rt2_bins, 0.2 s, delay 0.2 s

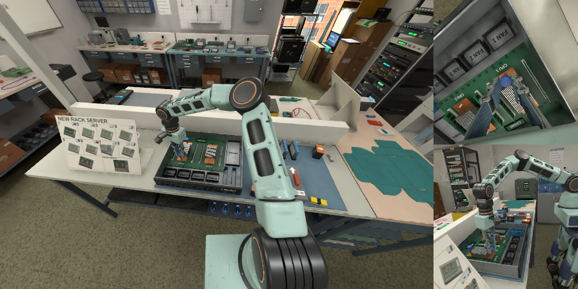R 507 325 83, 0 -1 -100, 47 88 0, 23. Base. Head -1 47. Camera 0 134 696, 68 -1 -73, -2 -100 0

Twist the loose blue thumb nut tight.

0 128 128 128 128 128 77 232 128 128 128 128 128
